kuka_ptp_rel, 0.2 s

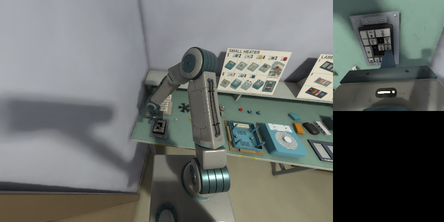R joints -5 45 33 118 -50 31 -97, 431 232 48, 1 0 -100, 14 99 0, 0. Torso joints 564. Base. Camera -4 150 767, 60 1 -80, 1 -100 0

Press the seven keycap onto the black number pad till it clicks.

PTP_REL {A1 1.98, A2 -2.32, A3 0.78, A4 1.01, A5 2.61, A6 0.60, A7 1.18}
GRIP(13.0)
